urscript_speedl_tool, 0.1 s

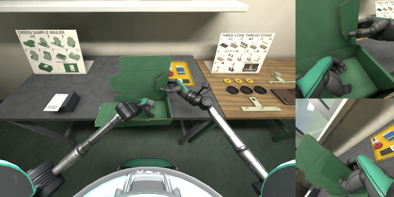R 75 381 368, -99 13 7, 6 -1 100, 23, tips 15 28 124, 21 66 125, 5 68 126, -12 69 122, -28 72 109. L 28 496 286, 53 85 -3, 1 -4 -100, 44, tips 15 -17 125, 21 -76 126, 4 -77 126, -12 -77 121, -28 -78 110. Base. Head 0 47. Camera 1305, 0 80 60, 100 0 0

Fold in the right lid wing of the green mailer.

speedl(in_tool([-0.009, 0.023, -0.024, 0.06, 0.00, 0.02]), a=5) # right
rq_move(135) # right
set_thumb([0.000, -0.045, 0.000]) # right
set_index([0.000, 0.009, 0.000]) # right
set_middle([0.000, 0.000, 0.000]) # right
set_ring([0.000, 0.000, 0.000]) # right
set_little([0.000, 0.000, 0.000]) # right
speedl(in_tool([0.000, 0.000, 0.000, 0.00, 0.00, 0.00]), a=5) # left
rq_move(138) # left
set_thumb([0.000, 0.000, 0.000]) # left
set_index([0.000, 0.000, 0.000]) # left
set_middle([0.000, 0.000, 0.000]) # left
set_ring([0.000, 0.000, 0.000]) # left
set_little([0.000, 0.000, 0.000]) # left
set_base([0.000, 0.000, 0.00])
set_head([0.00, 0.00])
